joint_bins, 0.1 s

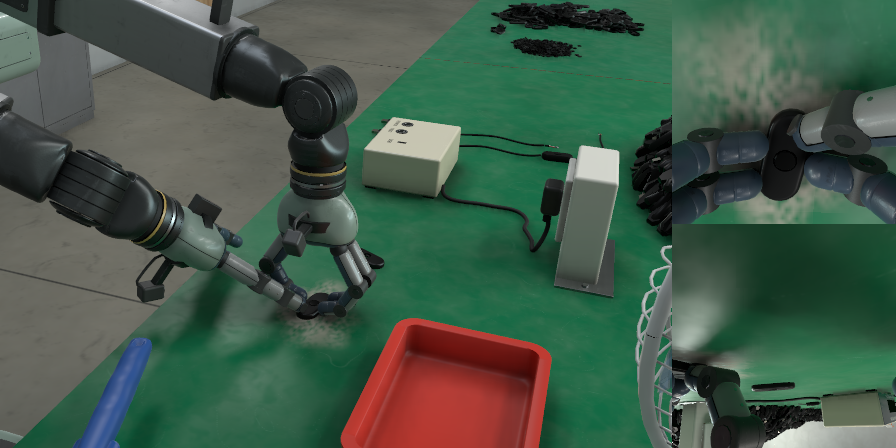R joints -17 64 61 59 -36 -170, 566 112 20, 43 65 -63, -83 56 2, 126, tips 0 -75 146, 12 74 146, -12 74 147. L joints -7 77 194 0 -76 5, 644 96 1, 1 0 -100, -100 4 -1, 20, tips 0 19 130, 12 -16 131, -12 -19 131. Torso joints 635. Camera 891 -609 475, -27 85 -44, 95 32 4

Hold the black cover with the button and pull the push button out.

128 128 128 128 128 128 237 128 127 128 128 128 128 128 128 128 128 128 128 128 128 128 10 128 133 130 128 125 130 128 125 130 128
